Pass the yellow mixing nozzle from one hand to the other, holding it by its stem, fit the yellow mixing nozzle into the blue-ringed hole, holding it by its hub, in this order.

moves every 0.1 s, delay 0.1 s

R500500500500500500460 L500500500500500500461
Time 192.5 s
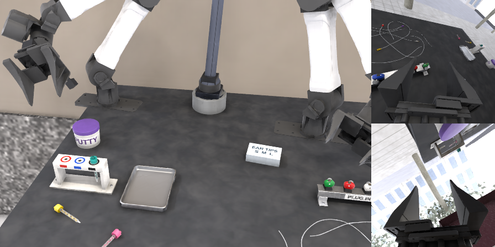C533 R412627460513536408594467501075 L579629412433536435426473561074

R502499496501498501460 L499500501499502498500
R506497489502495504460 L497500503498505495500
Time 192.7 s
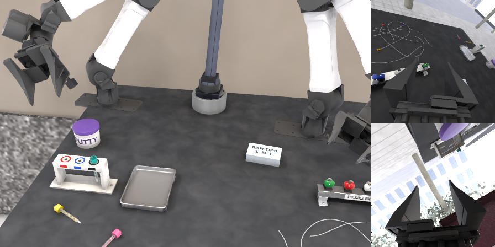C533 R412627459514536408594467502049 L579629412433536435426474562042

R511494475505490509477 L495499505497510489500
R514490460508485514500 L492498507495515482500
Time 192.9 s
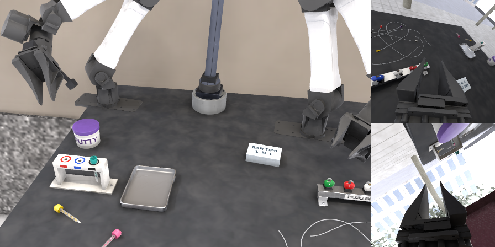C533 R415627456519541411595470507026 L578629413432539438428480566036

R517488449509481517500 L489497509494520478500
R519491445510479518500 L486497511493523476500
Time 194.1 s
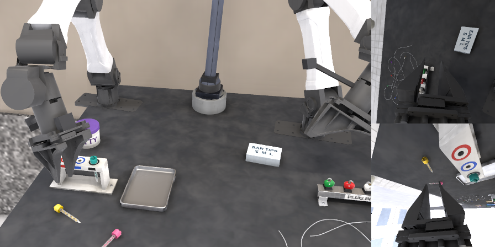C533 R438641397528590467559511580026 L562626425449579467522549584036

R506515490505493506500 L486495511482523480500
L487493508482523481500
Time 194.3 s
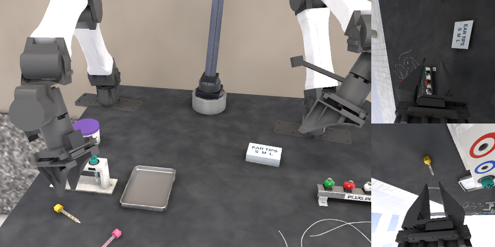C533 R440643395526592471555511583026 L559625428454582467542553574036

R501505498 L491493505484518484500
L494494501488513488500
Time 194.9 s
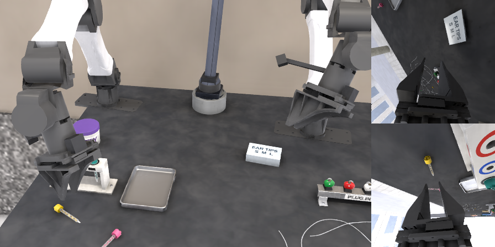C533 R440644395525592471555511583026 L556624431460584463563554555036

R500505499
R501510498502498501500
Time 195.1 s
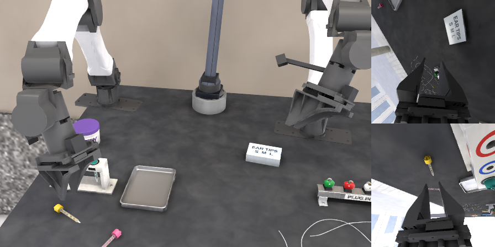C533 R440644395526593472554510583026 L556624431460584463563554555036

R501516497502498502500
R501525496502498502500
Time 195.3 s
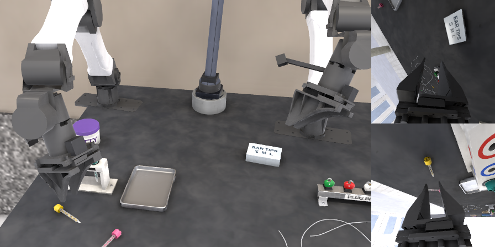C533 R440646395525593473554509584026 L556624431460584463563554555036

R501531495502498502500
R500534497502498502500
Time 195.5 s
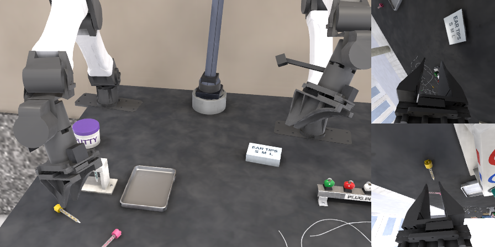C533 R440651393525593474553510584026 L556624431460584463563554555036

R500533500
R500524502
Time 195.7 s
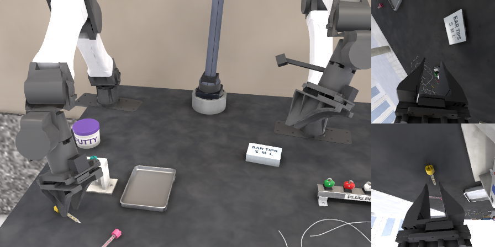C533 R440655393524593474553510584026 L556624431460584463563554555036

R500516502
R501513502502499501474
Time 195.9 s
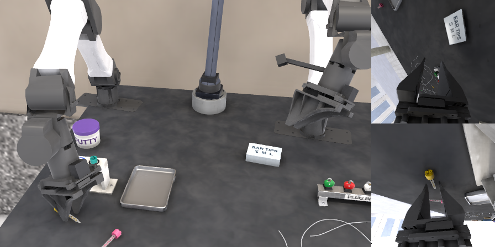C533 R440656393524593474553510584026 L556624431460584463563554555036

hold
hold
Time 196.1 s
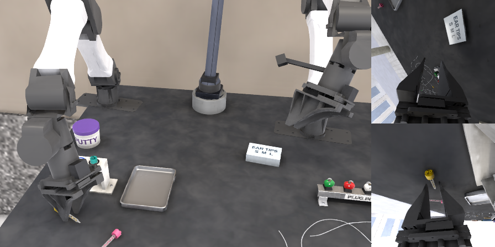C533 R440656393525594475553508585005 L556624431460584463563554555036

R498512498
hold
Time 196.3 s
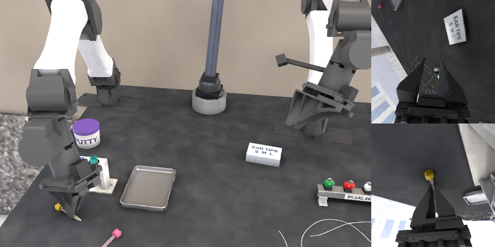C533 R440656393525594475553508584005 L556624431460584463563554555036

hold
R499504499501500501500 L498496497494503497500
R500495500502502500500 L495496498491507495500
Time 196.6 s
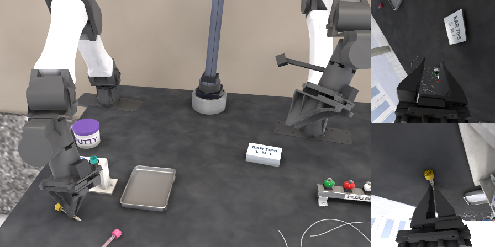C533 R440656393525594475553508584005 L555624431461584462565554554036

R505479503506508496500 L490495500486512491500
R509465505510515492500 L487494501481517487500
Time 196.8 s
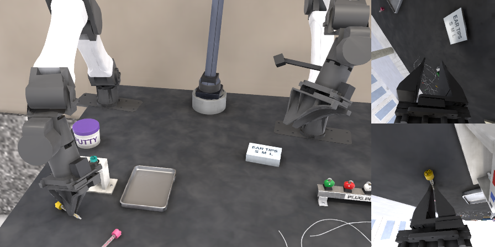C533 R440653394526594477557504582005 L554624431462583459571555545036

R518458509513521488500 L483493503478520485500
R523461516516524486500 L482494503477521485500
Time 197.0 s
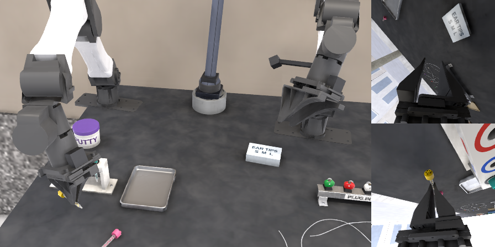C533 R445641396531593481570491571005 L549622433464580451583551522036

R527470522519526485500 L480495504476521486500
R533477525520526485500 L479496504475521486500
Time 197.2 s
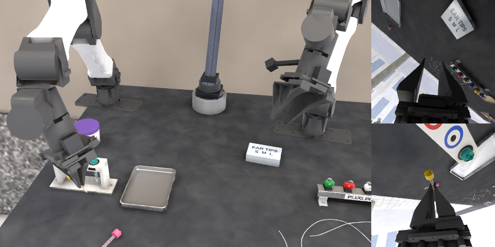C533 R449636399536592485577479560005 L546621433464576446588547507036

R539483528521525486500 L478498506475521486500
R543486530521525486500 L477498507475520486500
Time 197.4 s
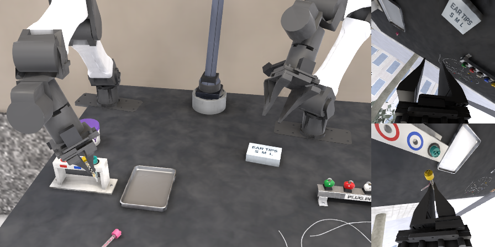C533 R455633405543590491584464541005 L542620435462570439592538487036

R544487531520524487500 L477497508474520487500
R544487534521524487500 L475496509474520488500
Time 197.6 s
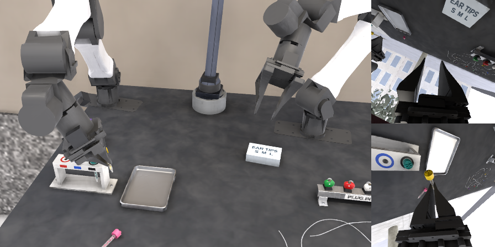C533 R464632411549587497585452520005 L537619437459562433591526469036

R544485531519524488500 L474496509474520488500
R544484531520524488500 L472495510473519488500
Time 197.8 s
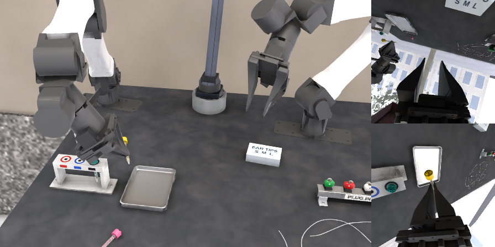C533 R472631417556583501583444498005 L532618439454553429587513453036

R543485530520523488500 L470496510473518488500
R542486530521523489500 L467497511473518488500
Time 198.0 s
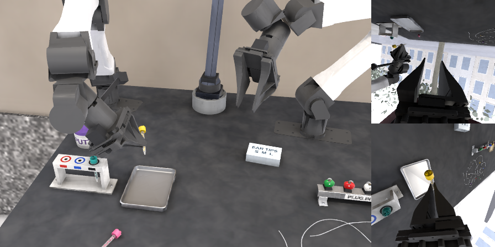C533 R480629422562578502576440477005 L526617441449544426581497442036

R540485529521521490500 L463497512472518487500
R534484525518518491500 L461496512473517486500
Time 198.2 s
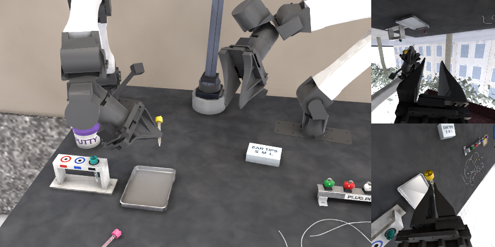C533 R488627428568573504567440456005 L519616443443534425572479435036

R524486518513513494500 L460495511473516487500
R515488512508508496500 L460496510474515487500
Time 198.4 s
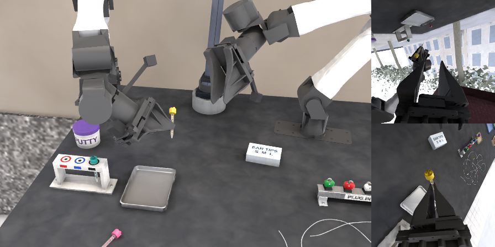C533 R493625432571570505560443444005 L511614445437526427562460432036

R508492506 L468499506479511489500
L476500503484508492500
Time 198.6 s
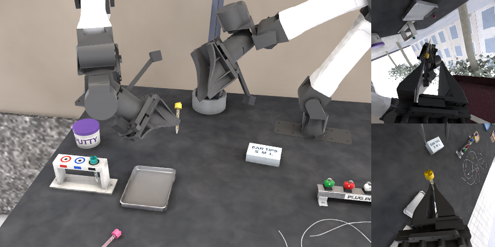C533 R494624432572569505558444440005 L504614447433520429553446435036

L487502502491505496500
R503495502
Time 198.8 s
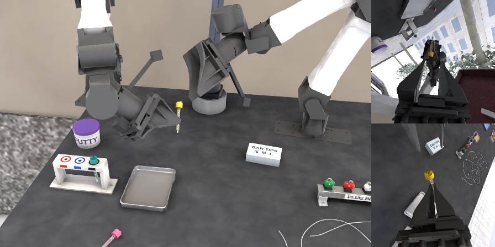C533 R494624433572569505558445440005 L501613447431517429550440437036

hold
L498504502
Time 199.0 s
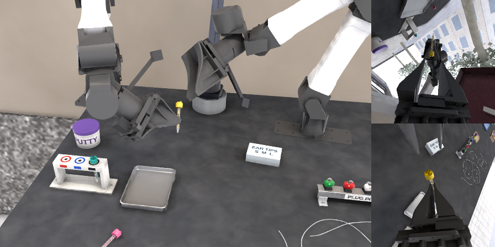C533 R494624433572569505558445440005 L501613447431516429550440438036

hold
hold
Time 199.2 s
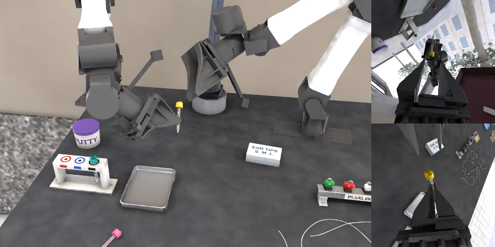C533 R494624433572569505558445440005 L501613447431516429550440438036

L499503502499501499500
hold
hold
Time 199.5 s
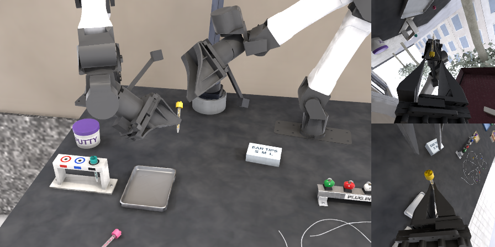C533 R494624433572569505558445440005 L501613447431516429549439438036

L493502498500503502494
L487501493500506504500
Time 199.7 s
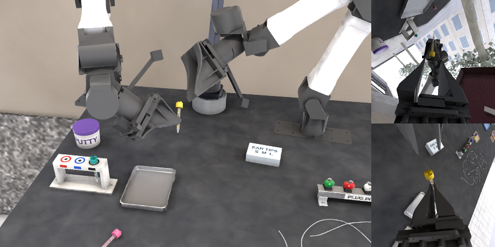C533 R494624433572569505558445440005 L501613447431516429550440438035

L481500489501507506500
L481499486501506506500
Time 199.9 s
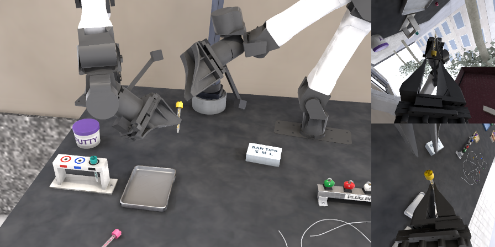C533 R494624433572569505558445440005 L496613445426513434549443434030

L486500489500504504500
L493500494
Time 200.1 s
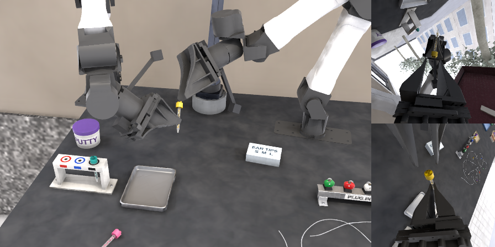C533 R494624433572569505558445440005 L494612443424511435549445433030

L497501498500501500500
hold
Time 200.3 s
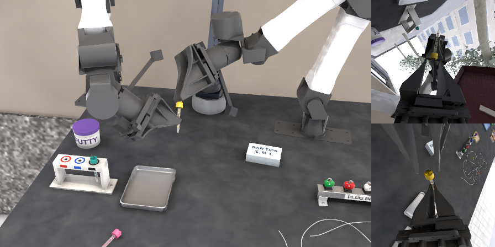C533 R494624433572569505558445440005 L493612442424510436549445433030

hold
L499505497500502497500
L499509495500503495500
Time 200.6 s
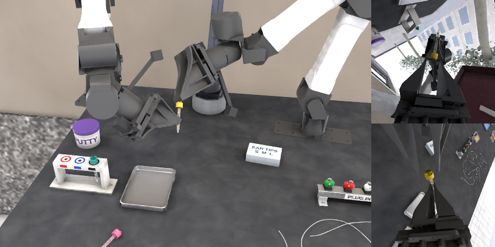C533 R494624433572569505558445440005 L493612442424510436549445432030

L500509496500502495500
hold
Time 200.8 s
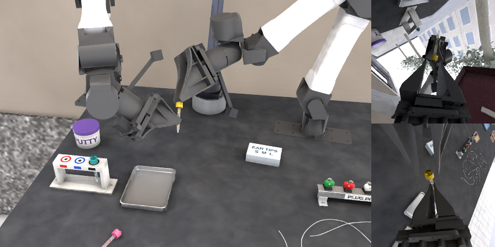C533 R494624433572569505558445440005 L493613441423512437547444432030

hold
L500504500500501498470
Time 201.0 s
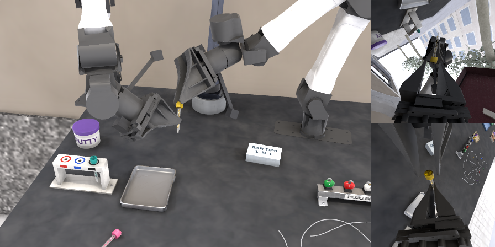C533 R494624433572569505558445440005 L493614441423513437546444432030

hold
hold
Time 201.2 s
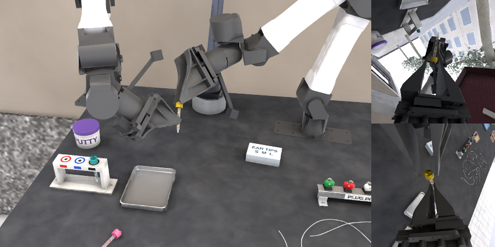C533 R494624433572569505558445440005 L493614441423512438546444431014

hold
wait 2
R503494501499500498525
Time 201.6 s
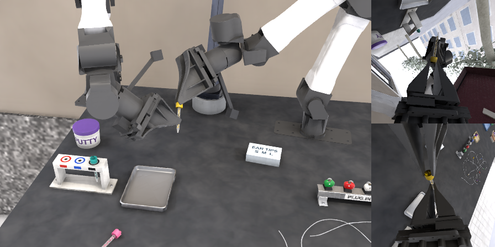C533 R494624433572569505558445440005 L493614441423513438546444431013

hold
hold
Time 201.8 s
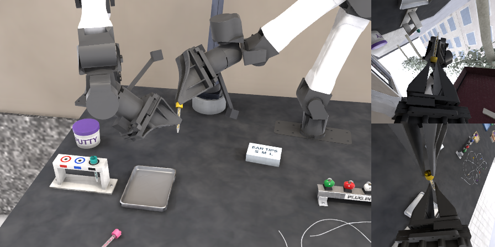C533 R494624433572569505558444440030 L493614441423513438546444431013

R502495501
R498493502499501499500
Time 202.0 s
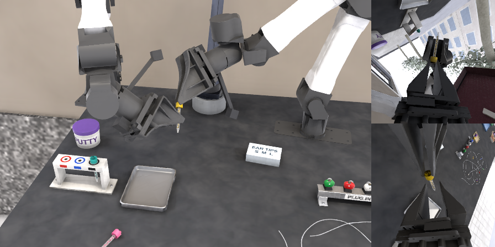C533 R494624433572569505558444440030 L493614441423513438546444431013

R492490503499502500500
R481489509499506502500
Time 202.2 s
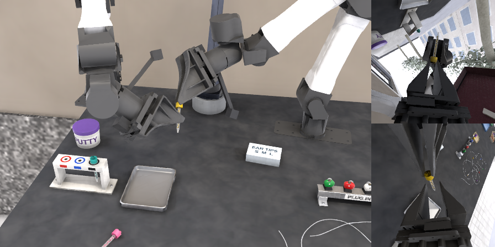C533 R493622433572569504557444440030 L493614441423513438546444431013

R467490516500513506500
R459496527501520510500
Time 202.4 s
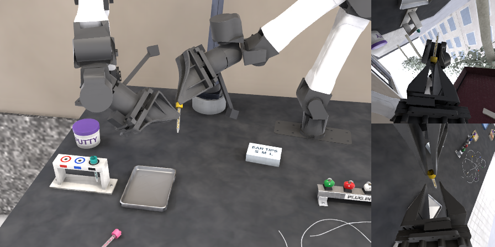C533 R487621436570571499554446436030 L493614441423513438546444431013

R460506537501525512500
R461515545501528513500 L496504498501501497500
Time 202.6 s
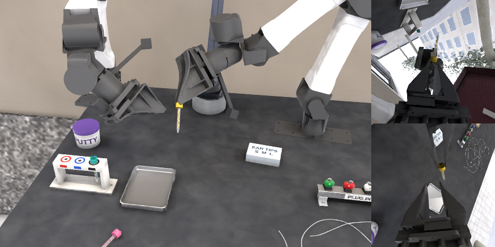C533 R480622442563577489547451427030 L493614441423513438546444431013

R463519546501528513500 L490503496504501497500
R464519543502527512500 L478500493509502497500
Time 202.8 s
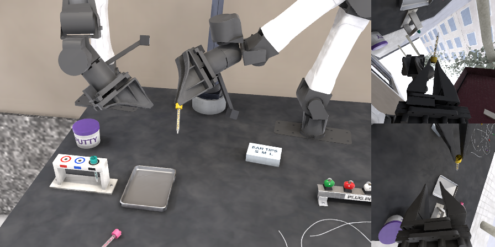C533 R473625451553582478537454419030 L492615440423515438545444430013

R465520541502525511500 L464495490514503497500
R471516533502520509500 L455493487518503497500
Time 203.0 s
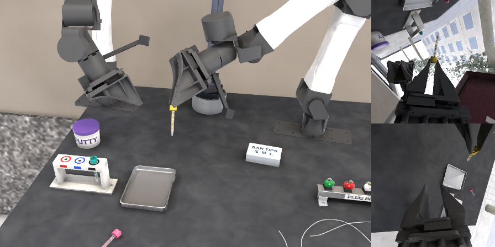C533 R466628459543585470525457414030 L485614438422522441542449425013

R480512524503513506500 L450496483521504496500
R489507514503507503500 L449499481522504496500
